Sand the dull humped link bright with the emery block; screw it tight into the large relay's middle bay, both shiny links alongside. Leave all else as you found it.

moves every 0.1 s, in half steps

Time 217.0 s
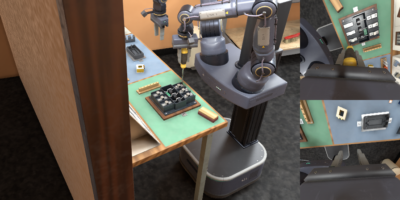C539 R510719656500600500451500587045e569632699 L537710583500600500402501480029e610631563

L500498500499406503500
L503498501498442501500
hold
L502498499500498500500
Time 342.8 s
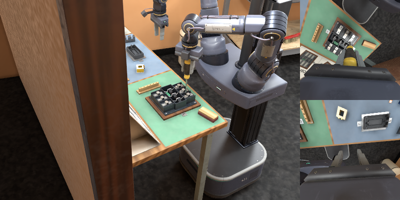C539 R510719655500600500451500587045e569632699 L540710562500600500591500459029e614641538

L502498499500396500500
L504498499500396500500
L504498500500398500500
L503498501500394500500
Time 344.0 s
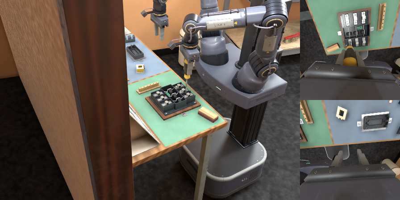C539 R510719655500600500451500587045e569632699 L540710562500600500461500592029e616635548

L503498501500394500500
L501498504500396500500
L501498502500396500500
L501498502500396500500
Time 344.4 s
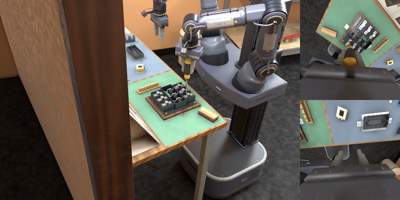C539 R510719655500600500451500587045e569632699 L540710562500600500407500536029e616633551

L501498502498398501500
L502498499498396501500
L502498499501394502500
L500498500501394502500
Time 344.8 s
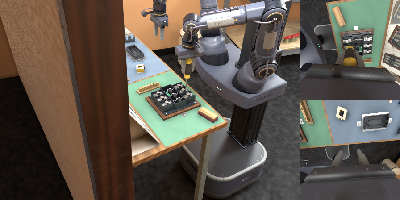C539 R510719655500600500451500587045e569632699 L540710562500600500409500458029e616632554

L500498500500402500500
L503500501500440500500
hold
L502498499
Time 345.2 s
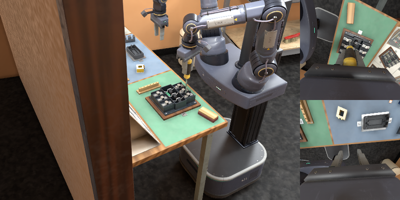C539 R510719655500600500451500587045e569632699 L540710562500600500430500429029e616632556

L502498499500500500500
hold
L503506501
L502512499500508500500
L502508499500544500500
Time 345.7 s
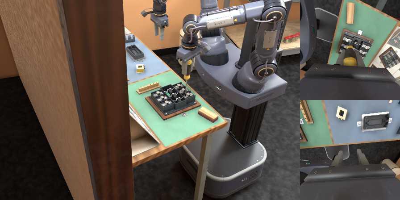C539 R510719655500600500451500587045e569632699 L540711562500600500428500430029e615632555

L504506500500584500500
L504506500500600500500
L504506500500606500500
L504506499500604500500e499508481
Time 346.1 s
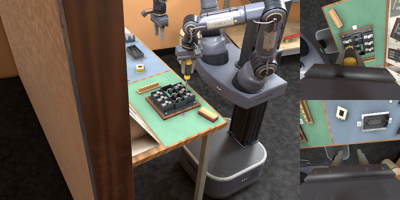C539 R510719655500600500451500587045e569632699 L540711562500600500400500492029e615633553

L504506499500608500500
L504506499500604500500
L504506499500606500500
L502506499500606500500
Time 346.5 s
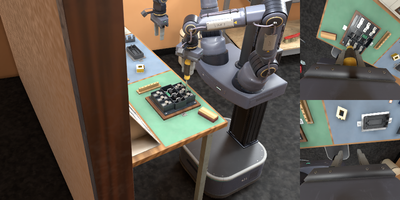C539 R510719656500600500451500587045e569632699 L540711562500600500425500566029e615634550

L502506499500606500500
L502506499500606500500
L502506499500608500500
L502506499500606500500
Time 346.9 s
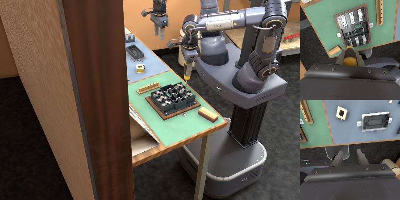C539 R510719655500600500451500587045e569632699 L540711562501600500496500600029e615635547

L502506499501604502500
L502506499501608502500
L500506500500604500500e496512478
L500506500500606500500
